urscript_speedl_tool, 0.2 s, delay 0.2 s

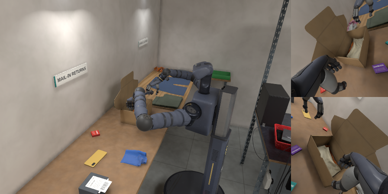R 85 736 1724, -7 100 -1, -98 -7 -20, 54, tips 15 12 125, 21 81 126, 4 81 126, -13 82 122, -27 84 109. L -61 735 1404, -3 100 5, 45 6 -89, 41, tips 15 -18 124, 21 -75 125, 4 -75 125, -12 -76 122, -27 -78 109. Base. Camera 1742, 1 41 91, 100 -3 0

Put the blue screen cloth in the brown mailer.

speedl(in_tool([0.069, -0.058, 0.024, 0.03, 0.00, -0.09]), a=5) # right
rq_move(70) # right
set_thumb([0.000, 0.000, 0.000]) # right
set_index([0.000, 0.000, 0.000]) # right
set_middle([0.000, 0.000, 0.000]) # right
set_ring([0.000, 0.000, 0.000]) # right
set_little([0.000, 0.000, 0.000]) # right
speedl(in_tool([-0.052, 0.173, 0.024, -0.03, 0.05, 0.46]), a=5) # left
rq_move(135) # left
set_thumb([0.000, 0.000, 0.000]) # left
set_index([0.000, 0.000, 0.000]) # left
set_middle([0.000, 0.000, 0.000]) # left
set_ring([0.000, 0.000, 0.000]) # left
set_little([0.000, 0.000, 0.000]) # left
set_base([0.000, 0.000, 0.00])
